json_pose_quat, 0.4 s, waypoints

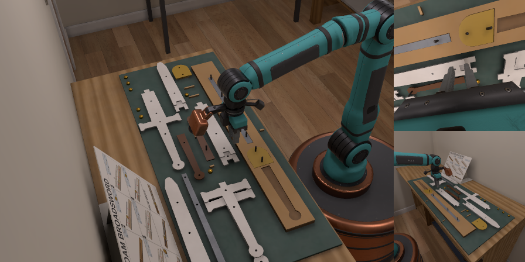R 590 152 91, 0 1 -100, -20 98 1, 23. Base. Camera 812 1183 1167, -7 -71 -70, -99 15 -5
{"arm": {"position": [0.590, 0.152, 0.091], "rotation": [0.000, -0.101, 0.995, 0.003], "gripper": 0.023}, "base": [0.000, 0.000, 0.000]}

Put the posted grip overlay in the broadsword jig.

{"arm": {"position": [0.676, 0.126, 0.079], "rotation": [0.002, -0.102, 0.995, 0.001]}}
